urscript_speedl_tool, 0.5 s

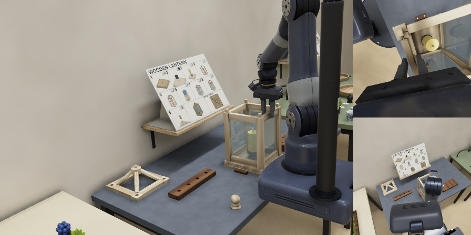R 340 493 1435, 0 100 0, -75 0 66, 26. Base. Camera 1462, -3 31 95, 100 9 0

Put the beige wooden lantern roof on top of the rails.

speedl(in_tool([0.002, 0.004, -0.038, 0.00, 0.00, 0.00]), a=5)
rq_move(112)
set_base([0.000, 0.000, 0.000])
